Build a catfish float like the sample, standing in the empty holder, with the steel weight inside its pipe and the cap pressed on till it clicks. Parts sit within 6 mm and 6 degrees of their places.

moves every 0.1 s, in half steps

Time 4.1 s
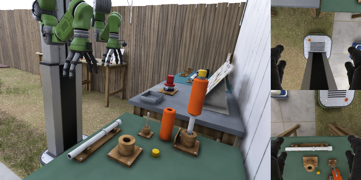C517 R441537419500600500547500588126t518426647i518574647m482574647r482426647e387501468 L465533492500600500453500412126t518574647i518426647m482426647r482574647e431492558

R498498502 L498500502
B503499498
B512496491
B524492482
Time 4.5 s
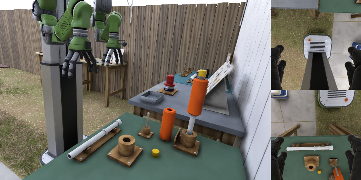C517 R441536418501600500548500588126t518426647i518574647m482574647r482426647e388500466 L465533491500600499452500412126t518574647i518426647m482426647r482574647e433492556

R505504493 B535488475
B544485469
B549483465
B551482463
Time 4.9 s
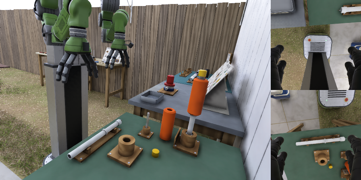C517 R445537399500600500556500583126t518426647i518574647m482574647r482426647e396501452 L476534470500600500444500417126t518574647i518426647m482426647r482574647e449492538

B550483464
B545484468
B537487473
L493496507 B527491480
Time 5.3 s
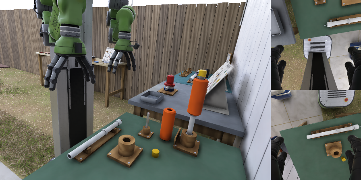C517 R446537376500600501564499577126t518426647i518574647m482574647r482426647e403500437 L485534443500600500436500423126t518574647i518426647m482426647r482574647e464492517

B516495488
hold
hold
hold
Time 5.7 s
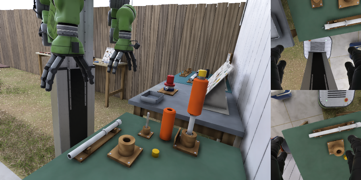C517 R445537374500600500565499576126t518426647i518574647m482574647r482426647e404500434 L485533440500600500435500424126t518574647i518426647m482426647r482574647e466492513

hold
hold
hold
hold
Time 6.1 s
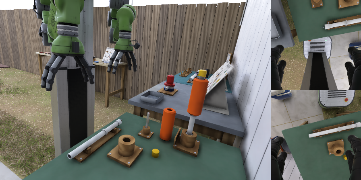C517 R446537374500600500565500576126t518426647i518574647m482574647r482426647e404500434 L485533441500600500435500424126t518574647i518426647m482426647r482574647e467492513

hold
hold
hold
R499500504 L499502504
